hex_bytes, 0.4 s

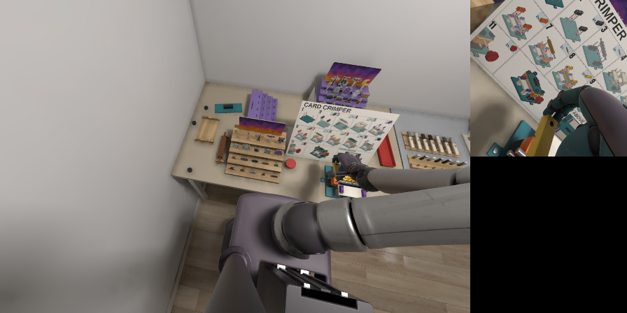R 455 733 284, 16 99 0, 10 -1 99, 67, tips 16 2 124, 24 85 125, 6 85 125, -10 43 56, -22 42 51. Base. Camera 881, 0 90 43, 100 0 0

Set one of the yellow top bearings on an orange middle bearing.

7937F08918117FC862743800800800800800800800800800800800800800800800800800800
